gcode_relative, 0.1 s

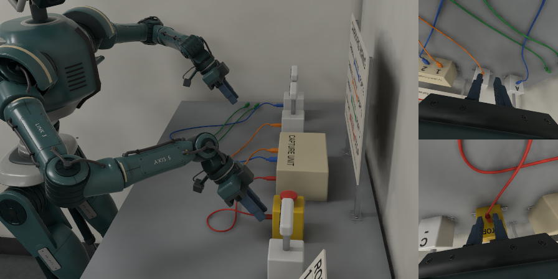R 617 -242 907, 63 0 -78, -2 100 -2, 22. L 488 286 983, 60 2 -80, -3 100 0, 26. Base. Camera 704 -1265 1587, -17 89 -43, 98 17 -5

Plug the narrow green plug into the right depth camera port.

T1 G91 G1 X-10.3 Y1.7 Z10.7 A1.2 B-0.1 C0.0 S21.1
T2 G91 G1 X1.8 Y22.4 Z-4.4 A-0.2 B2.1 C5.6 S25.9
